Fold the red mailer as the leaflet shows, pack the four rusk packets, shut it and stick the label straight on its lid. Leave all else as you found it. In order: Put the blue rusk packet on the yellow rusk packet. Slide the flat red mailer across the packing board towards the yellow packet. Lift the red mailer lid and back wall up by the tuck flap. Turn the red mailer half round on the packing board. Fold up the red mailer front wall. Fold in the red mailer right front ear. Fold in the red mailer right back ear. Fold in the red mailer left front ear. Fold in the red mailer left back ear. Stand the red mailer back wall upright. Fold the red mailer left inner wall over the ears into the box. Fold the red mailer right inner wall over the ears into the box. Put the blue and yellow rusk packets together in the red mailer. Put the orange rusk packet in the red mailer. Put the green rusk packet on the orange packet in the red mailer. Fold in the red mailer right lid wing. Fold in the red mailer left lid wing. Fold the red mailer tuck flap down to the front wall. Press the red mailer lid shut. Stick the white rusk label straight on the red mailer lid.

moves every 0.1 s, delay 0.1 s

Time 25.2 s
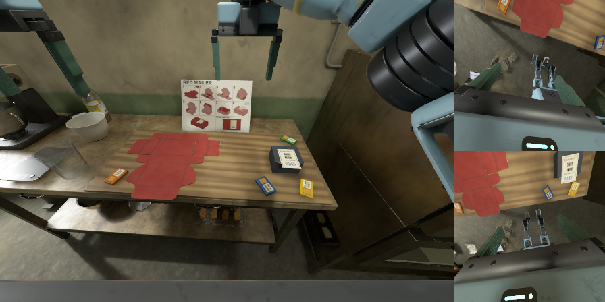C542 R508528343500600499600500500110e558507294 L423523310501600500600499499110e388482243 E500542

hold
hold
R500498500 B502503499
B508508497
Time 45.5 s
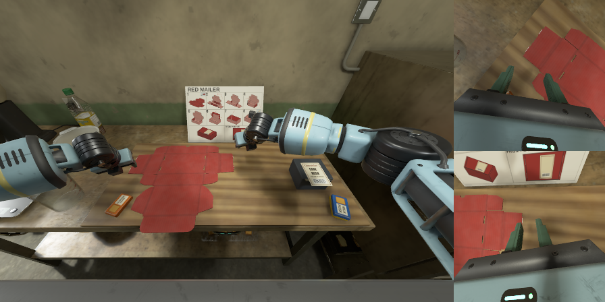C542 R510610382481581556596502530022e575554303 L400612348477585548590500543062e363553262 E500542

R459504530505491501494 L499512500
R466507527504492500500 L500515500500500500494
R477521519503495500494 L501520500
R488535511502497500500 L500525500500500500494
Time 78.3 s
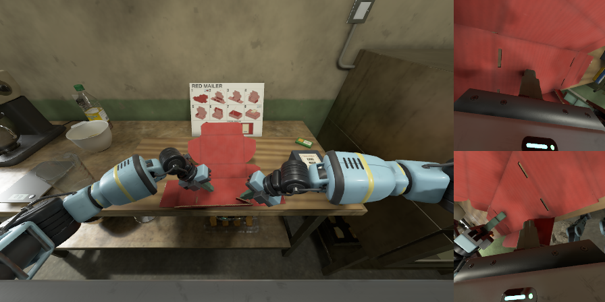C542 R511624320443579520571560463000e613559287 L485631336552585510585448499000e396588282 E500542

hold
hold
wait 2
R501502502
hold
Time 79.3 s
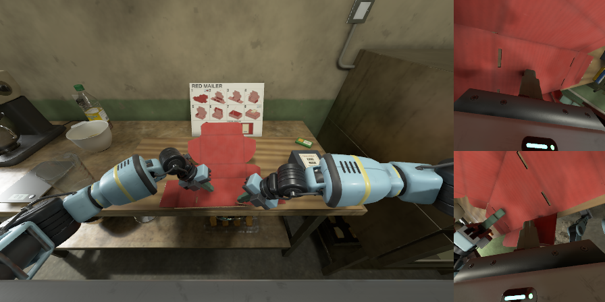C542 R510625320442579520571561463000e613559287 L485631336552585510585448499000e396588282 E500542

R512489510498499500500
R523478518497498500500
R531476523497498500500
R535482523497498500500
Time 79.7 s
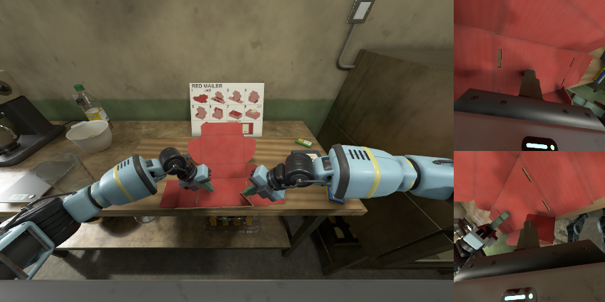C542 R518617325442580516571559463000e617553284 L485631336552585510585448499000e396588282 E500542

R535491525497498500500
R534499529497498500500
R534506531497498500500
R533509532497498500500
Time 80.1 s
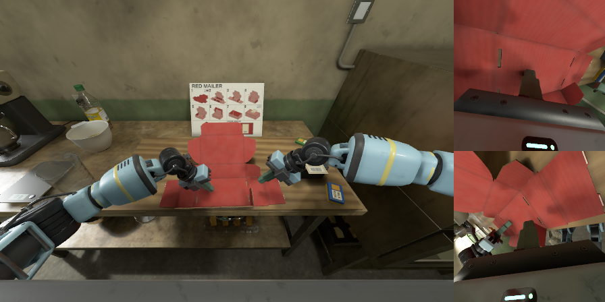C542 R533616337441580511572558463000e621554280 L485631336552585510585448499000e396588282 E500542

R529512533497498500500
R523513535497498500500
R511517538497498499500
R499520539498498499500
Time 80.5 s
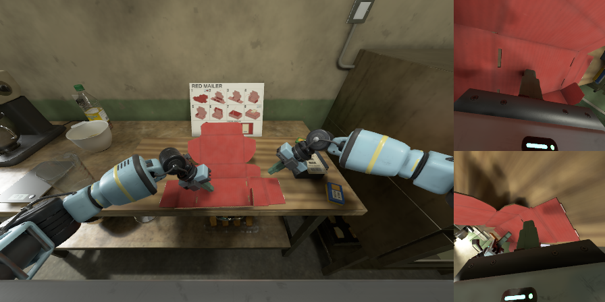C542 R543621351441580506573557462000e615559285 L485631336552585510586448499000e396588283 E500542

R490521537498498500500
R485520532497498500500
R473517518497498499500
R465512503498498499500e473503513
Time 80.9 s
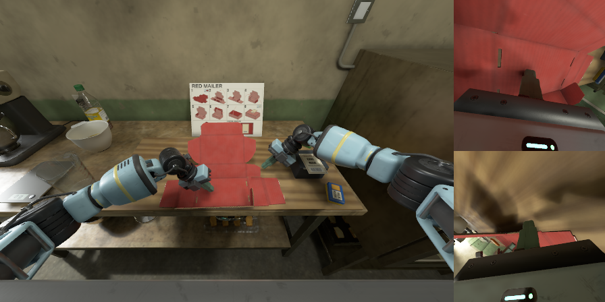C542 R536629363440580500574555463000e598565294 L485631336552585510586448499000e396588282 E500542

R479504489
R498495480
R503490474
R497487475
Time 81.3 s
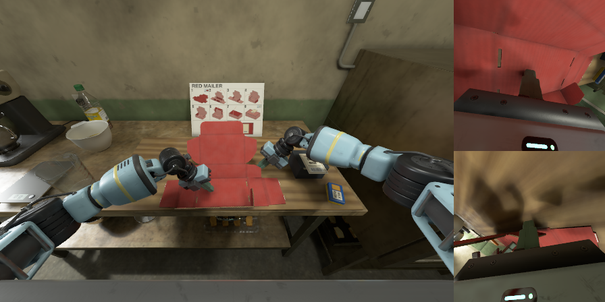C542 R531627356441581499575555463000e602563293 L485631336552585510586448499000e396588282 E500542

R489486479
R483486483
R476489488
R473493494
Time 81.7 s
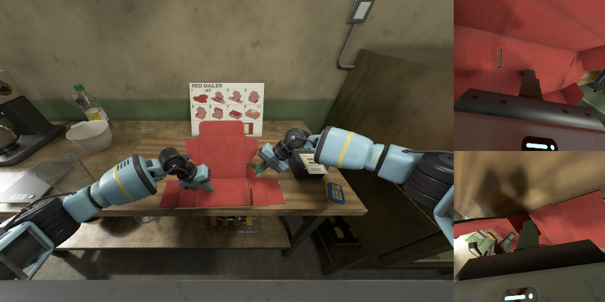C542 R524621348441581500575554463000e606559292 L485631336552585510586448499000e396588282 E500542

R470500499
R471505505e478500512
R474511510
R479514514
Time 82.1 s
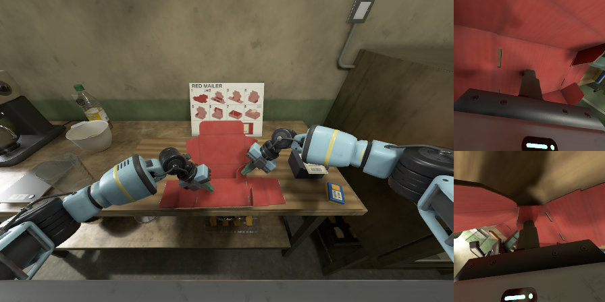C542 R512623349441581499575554463000e597559296 L485631336552585510586448499000e396588282 E500542

R488511510
R496505505
hold
R502499500500499499500 L499510499
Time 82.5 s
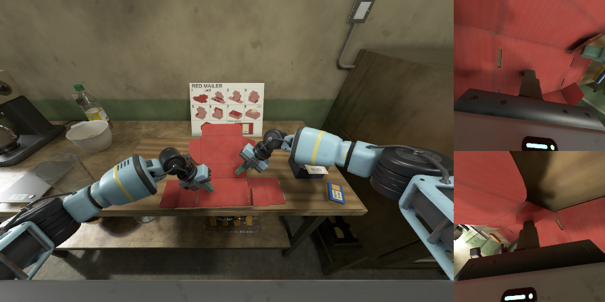C542 R509625352441581499575554463000e593561298 L485631336552585510586448499000e396588282 E500542

R509489494502496495500 L493496498498497500500
R515479489504492491500 L486480497497494499500
R508479486505490489500 L478471494498493498500
R495487485504489488500 L473471490498494498500
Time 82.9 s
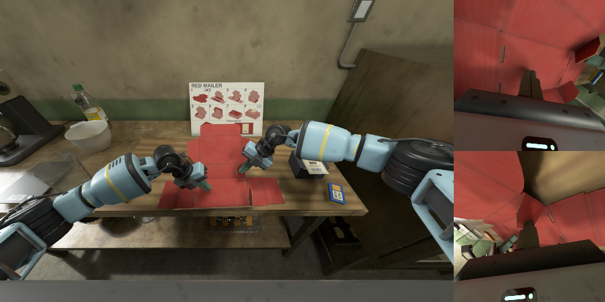C542 R513618347450587498584548473000e596553297 L480623334552584511584447506000e390585280 E500542

R481499488504489487500 L467479486498494498500
R472508491505490488500 L465482485498493497500
R473520491505490488500 L464484482498493497500
R479527492504490488500 L466485480498494497500
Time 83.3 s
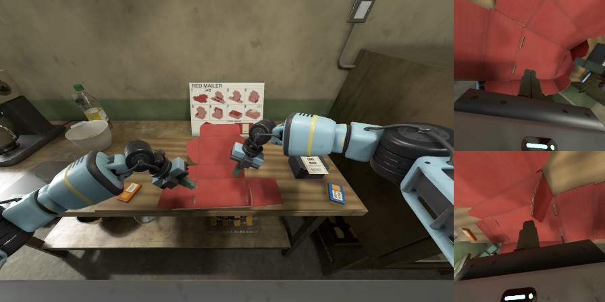C542 R504621343467594498594533490000e584549301 L466614328554583514581444516000e377580270 E500542

R486529493503492490500 L473491474498494497500
R491526495503494494500e479505503 L481498469497494497500
R496520497502496497500e488505501 L487504463497494498500
R499514499 L491509461498494498500
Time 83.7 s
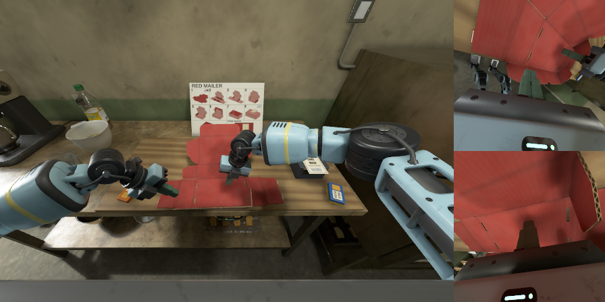C542 R499631341477597499597523501000e574552304 L456613315556581517577441525000e365574256 E500542

R500513499 L499517468498494497500
R500513500 L508523479498494497500
R500513500 L517531491497494497500
L520532500498494497500
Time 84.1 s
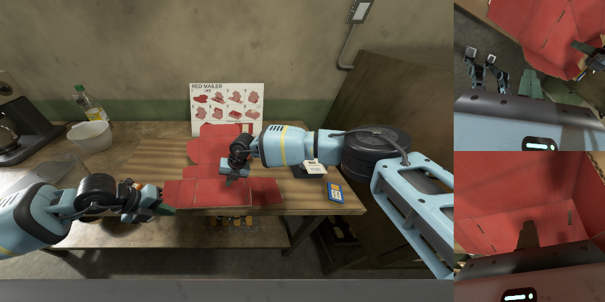C542 R499633342477597500597523501000e573553304 L457620306558579520573439532000e362574251 E500542

L507519513499496499500
L493503523
L490494530
L496493531e506498516
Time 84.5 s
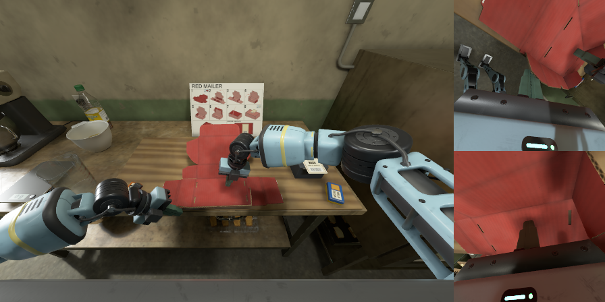C542 R499633342477597500597523501000e573553304 L459626313558579521570439536000e366580254 E500542

L505492530
L513493528
L521495522
L526496517
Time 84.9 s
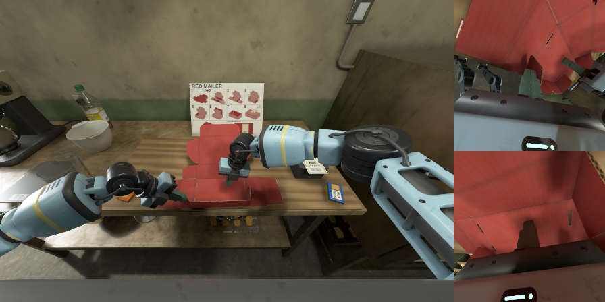C542 R499633342477597500597523501000e574553304 L464623324558579521570439536000e372582263 E500542

L529498508
L530501499
L528503491
L523504486
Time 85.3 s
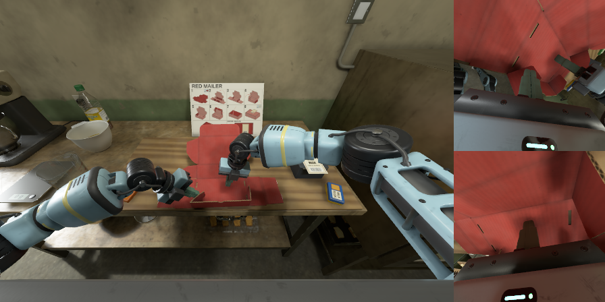C542 R499633341477597499597523501000e573553304 L476623323558579521570439536000e380587269 E500542

L514504489
hold
hold
hold
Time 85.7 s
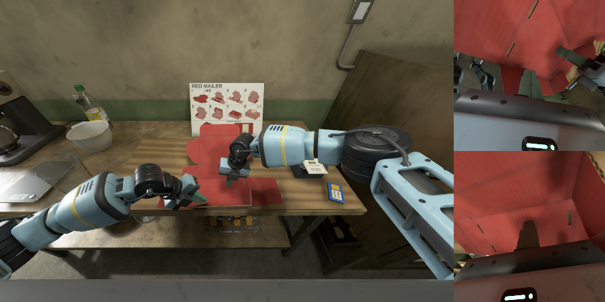C542 R499633341477597500597523501000e573553304 L480623320558579521570439536000e381589270 E500542

hold
hold
L499502503
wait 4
L498499503
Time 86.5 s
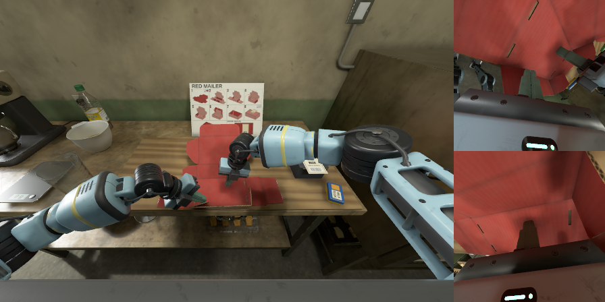C542 R499633341477597500597523501000e573553304 L480624321558579521570439536000e381589270 E500542

L488489511498501500500
L477478519497501500500
L468476523497502499500
L465482523497502499500
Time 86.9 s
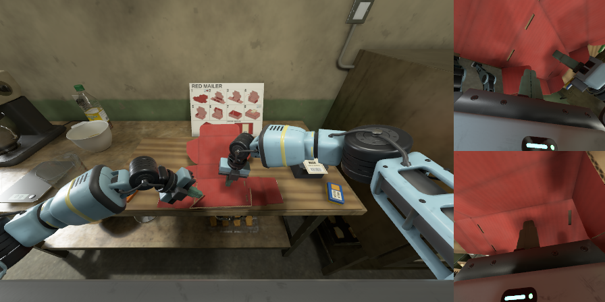C542 R499633341477597500597523501000e573553304 L473617325558579519571439537000e378583270 E500542

L464491525497502500500
L465499528497502500500
L466506531497502500500
L467509533497502500500
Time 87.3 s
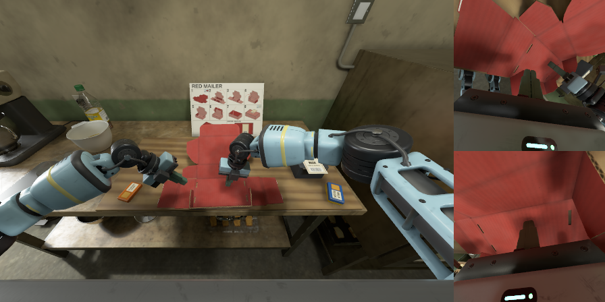C542 R499633342477597500597523501000e573553304 L458614336559580513571441537000e376579270 E500542

L471511534497502500500
L476513535497502500500
L488517538498502500500
L499520540498502501500
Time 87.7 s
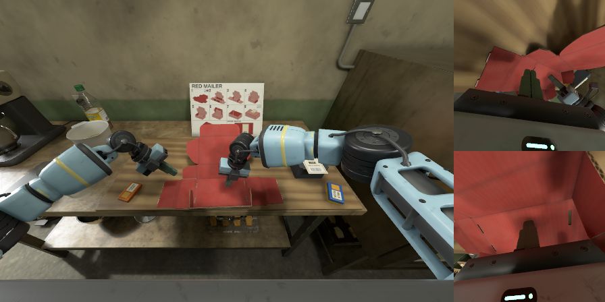C542 R499633342477597500597523501000e574553304 L447619351560580508572442537000e383580278 E500542

L508522538497502501500
L515520532497501501500
L527517518498501501500
L534513504498502501500
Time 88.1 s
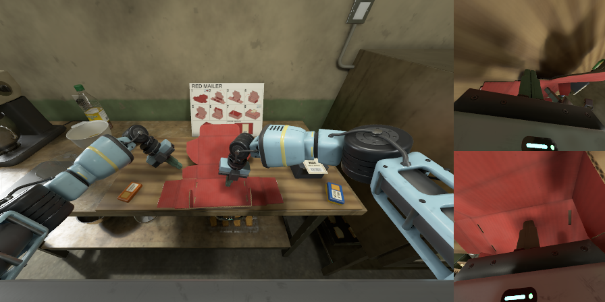C542 R499633341477597499597523501000e573553304 L451627364560580503574444537000e399580289 E500542

L521505489
L502495480
L497489475
L503487476
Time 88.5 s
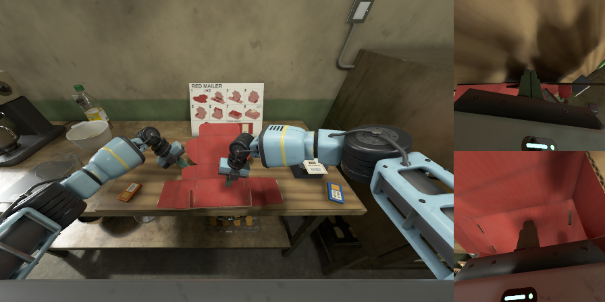C542 R499633341477597499597523501000e573553304 L458627359559581501575445537000e395582286 E500542

L512486480
L518486483
L525489489
L528494494
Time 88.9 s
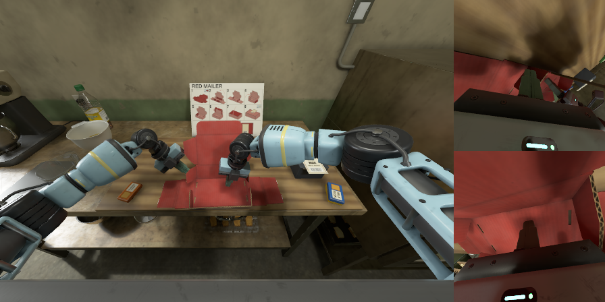C542 R499633341477597499597523501000e574553304 L463621350559581501575445537000e391581283 E500542

L530500500
L529505506
L526512512
L520515515
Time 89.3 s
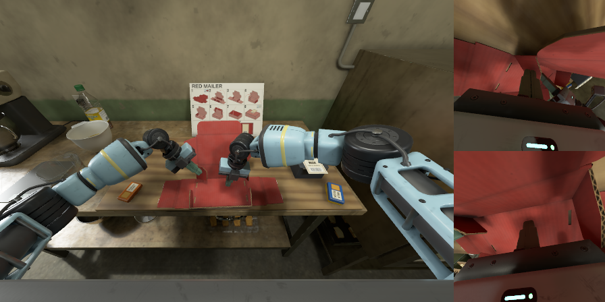C542 R499633342477597500597523501000e574553304 L476621350559581501575445537000e399583288 E500542

L511511511
hold
hold
L498500501500500501500
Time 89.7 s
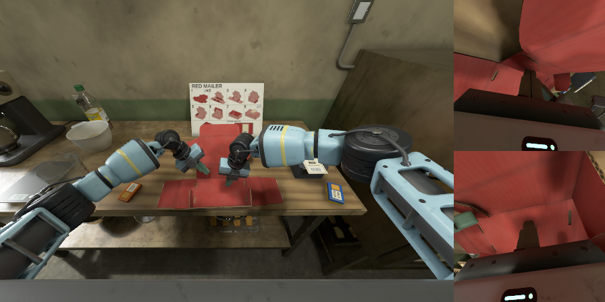C542 R499633341477597500597523501000e573553304 L480624353559581501575445537000e403583289 E500542

L492493497499503505500
L487484492499507510500
L484479490499509513500
L485479490499510513516
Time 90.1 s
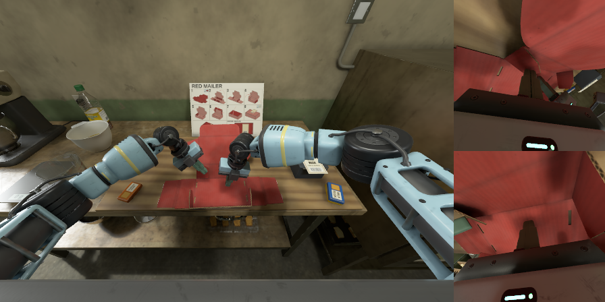C542 R499633341477597500597523501000e574553304 L476620350551586497582453532000e401578291 E500542

L487478492499510513500
L489478494499510514522
L491480496499510514500
L492483497499509513516
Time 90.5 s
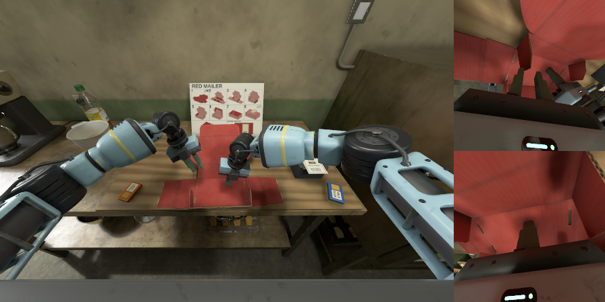C542 R499633342477597500597523501000e573553304 L471610347532594490594471520030e403569295 E500542

L493492499499509513500
L494500501499509513516
L495506503500509513500
L495508503500509512500
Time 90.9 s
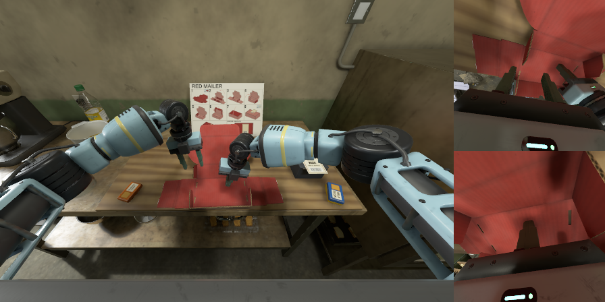C542 R499633342477597500597523501000e573553304 L468607346511599487599489507060e408564299 E500542

L496506503499506508500
L498503502
hold
hold
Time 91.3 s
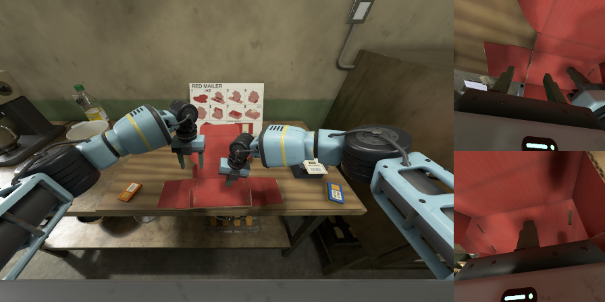C542 R499633341477597500597523501000e573553304 L467609346501599486600499500060e411563300 E500542

L498510511496499500491
L496518522491499500500
L497525521487499500484
L499531509486498500500
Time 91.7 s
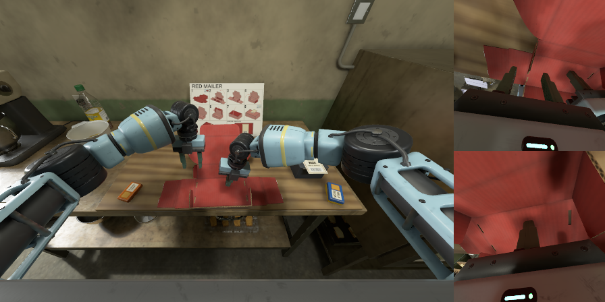C542 R499633342477597500597523501000e574553304 L466614351501597478600499501044e421563303 E500542

L500529500488498500480
L500516499
L501505501499500500474
hold
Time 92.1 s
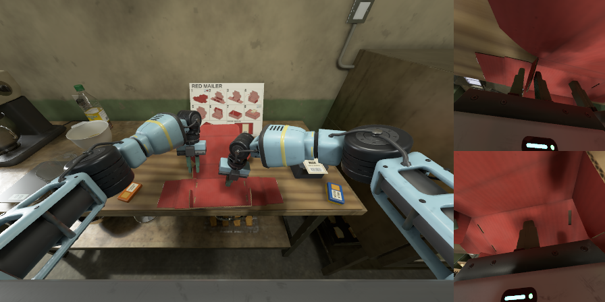C542 R499633341477597500597523501000e573553304 L466622352502594465600499503013e429565303 E500542

hold
hold
hold
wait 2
L497502501501499501500
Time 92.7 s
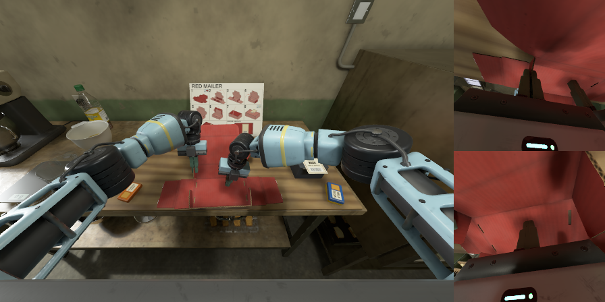C542 R499633342477597500597523501000e573553304 L467622352502594465600498503002e429566303 E500542

L497502499507499502500
L497502497513500502500
L497503496516500501500
L497504496517500501500
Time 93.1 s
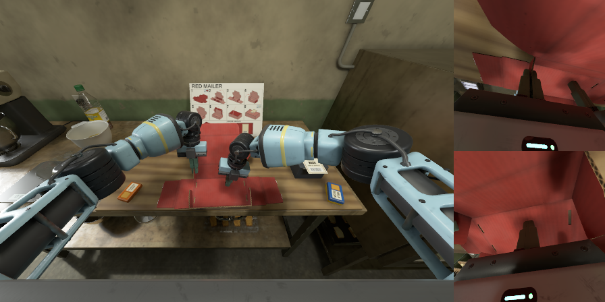C542 R499633342477597500597523501000e573553304 L467622351502597478600499502002e417567301 E500542

L497505495518499502500
L497505495518499502500
L497506496518500502500
L497507496518500501500
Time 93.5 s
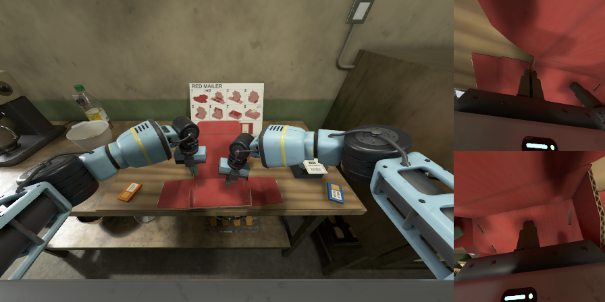C542 R499633342477597500597523501000e573553304 L467622348501600505600499502002e405569296 E500542

L497507496518499501500
L497508497517499502500
L497509497517499502500
L497509498518499501500
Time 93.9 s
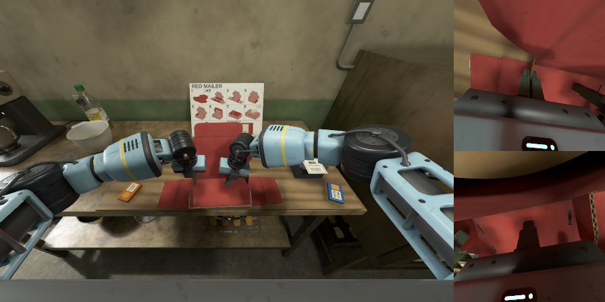C542 R499633342477597500597523501000e573553304 L467623346500596528600499502002e399570293 E500542

L496511498518499501500
L496512499516499501500
R501504499 L497511500511499501500
R501493499
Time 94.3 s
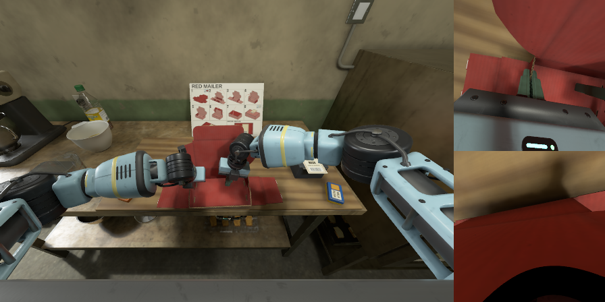C542 R498633342477597501597523501000e574553304 L467625344500584554600499502002e394574289 E500542

R501483499
R501475501498500500515 L497509501
R504470499504501498500
R508467498511501496524
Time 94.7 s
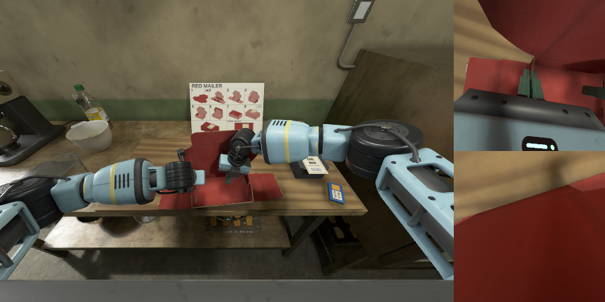C542 R499625341477597501597523501012e576546304 L467624343499582557600499502002e394574288 E500542

R512469495516501496500
R517474493517501496513
R524482490516502495500e520469491
R529490488516502495507
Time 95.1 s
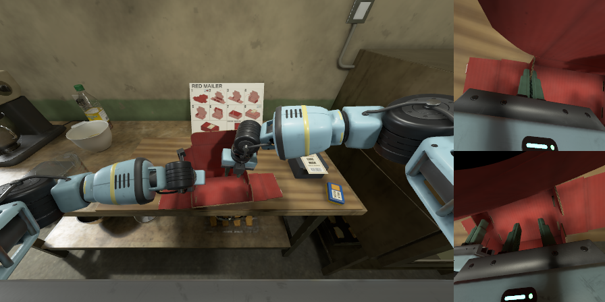C542 R506612338484596524599516503042e585532301 L467625343499582557600499502002e394575288 E500542

R529500485517501495500
R525507485517501495500
R518519487516501495500
R511529492516501496500
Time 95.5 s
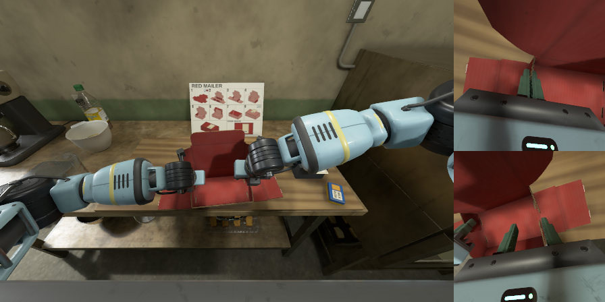C542 R517612332492587548600507504048e590530298 L467624343499582557600499502002e393574288 E500542

R504535499517501496500
R501536505517502496500
R499529509512501497500
R498518511
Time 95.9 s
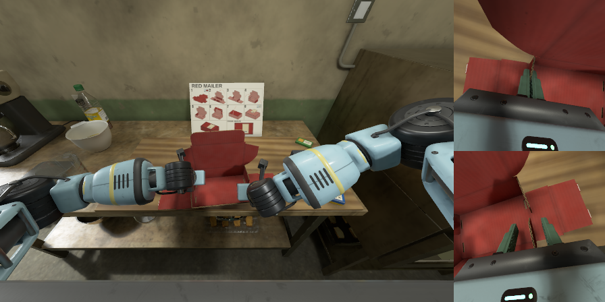C542 R519626331497574568600501503048e584543302 L467624343499582557600499502002e393574288 E500542

R499508513
R499504514
R499503515
R499503515
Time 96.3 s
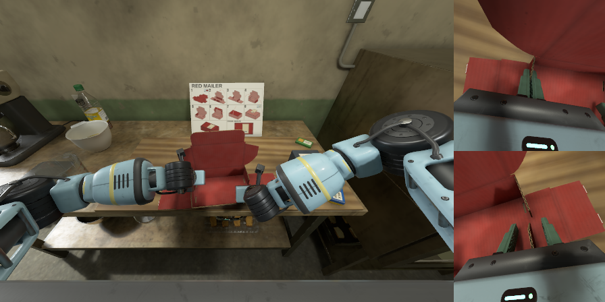C542 R519629336498572569600500503048e583545302 L467624343499582557600499502002e393574288 E500542

R500503515
R500505516500500500476e496500501
R500506511
R499506505500500500460
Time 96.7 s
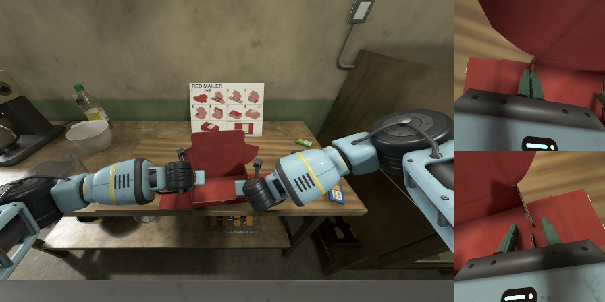C542 R519629343498572569600500503034e582544302 L467624343499582558600499502002e394574288 E500542

hold
R498505501
hold
L498508500498500500522
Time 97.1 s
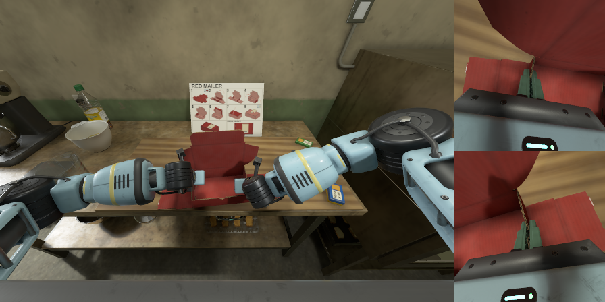C542 R518629343497573568600501504004e582544302 L467624343499582558600499503002e393574288 E500542

hold
hold
hold
L501499499499500499504
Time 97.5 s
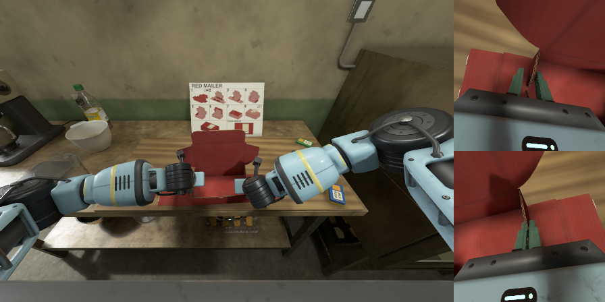C542 R518629342497573568600501504003e582543302 L467626343499582557600499503024e394575287 E500542

L501486494499500495500
L499469488498501489495
L492465487498501486500
L482473489498501485485
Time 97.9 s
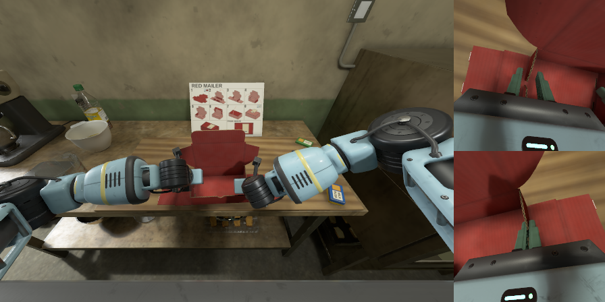C542 R518629343497573568600501503003e582543302 L466617339508583555599489502023e386571284 E500542

L469484493498501485500
L459494496497501485489
L454501499497501485500
L453504500498501484500
